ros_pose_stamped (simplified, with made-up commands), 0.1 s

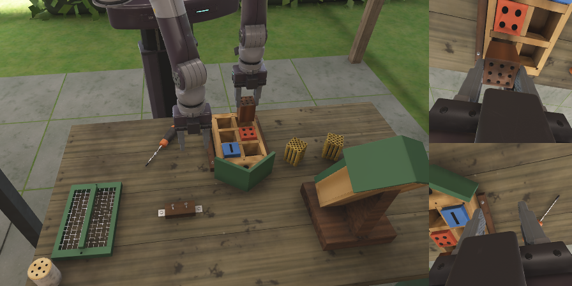R 518 -75 145, 1 0 -100, -20 -98 0, 55. L 397 135 151, -1 1 -100, -20 -98 -1, 50. Base. Camera 1106 -220 763, -66 23 -71, 33 95 0
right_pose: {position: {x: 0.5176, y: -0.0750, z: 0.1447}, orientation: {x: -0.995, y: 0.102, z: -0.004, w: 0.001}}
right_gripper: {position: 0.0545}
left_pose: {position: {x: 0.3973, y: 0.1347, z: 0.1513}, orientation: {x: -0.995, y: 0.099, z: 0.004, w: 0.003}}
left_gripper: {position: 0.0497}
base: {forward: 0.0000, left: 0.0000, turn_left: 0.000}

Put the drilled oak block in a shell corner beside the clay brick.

right_pose: {position: {x: 0.5177, y: -0.0746, z: 0.1446}, orientation: {x: -0.995, y: 0.102, z: -0.004, w: 0.000}}
left_pose: {position: {x: 0.3960, y: 0.1306, z: 0.1445}, orientation: {x: -0.995, y: 0.103, z: 0.002, w: -0.001}}
left_gripper: {position: 0.0437}
